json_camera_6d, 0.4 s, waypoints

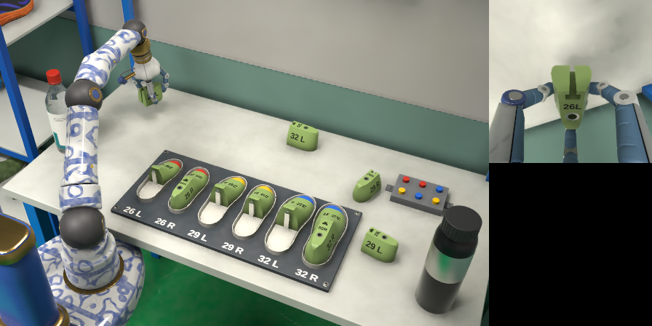R -301 -232 1903, 12 65 75, -15 -74 66, 52, tips 0 -34 147, 31 19 147, -28 16 146. Base. Camera 1156, 1 -76 -65
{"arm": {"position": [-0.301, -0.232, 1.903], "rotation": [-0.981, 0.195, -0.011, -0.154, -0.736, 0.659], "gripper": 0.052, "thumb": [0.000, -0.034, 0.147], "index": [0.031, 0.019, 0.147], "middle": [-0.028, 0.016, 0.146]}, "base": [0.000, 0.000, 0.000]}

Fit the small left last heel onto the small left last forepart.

{"arm": {"position": [-0.300, -0.195, 1.830], "rotation": [-0.918, -0.228, 0.324, 0.389, -0.670, 0.632], "gripper": 0.038, "thumb": [0.000, -0.014, 0.140], "index": [0.006, 0.001, 0.135], "middle": [-0.007, 0.005, 0.138]}, "base": [-0.001, -0.001, 0.000]}
